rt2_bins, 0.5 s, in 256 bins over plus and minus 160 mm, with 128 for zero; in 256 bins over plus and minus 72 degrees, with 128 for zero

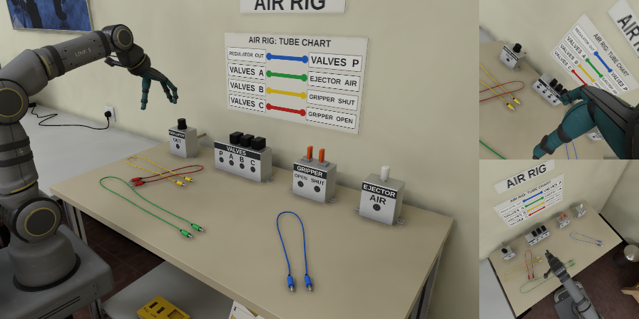R 461 59 335, 0 0 -100, 100 0 0, 81, tips 13 -10 103, 18 89 104, 3 90 105. Base. Camera -114 -850 602, 65 65 -40, 70 -71 -3

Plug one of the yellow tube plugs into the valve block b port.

0 129 127 128 128 128 128 0 128 128 128 128 128 128 128 128 128 192 50 137
